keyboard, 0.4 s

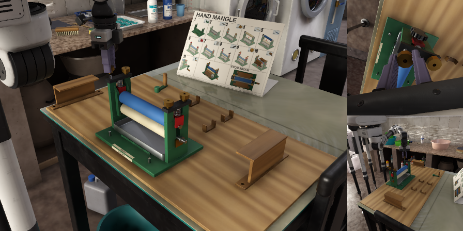R -194 372 959, 1 100 -1, 21 1 98, 24. Base. Camera 609, 0 49 87, 100 0 0

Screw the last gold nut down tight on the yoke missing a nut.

> f2 s1 x24
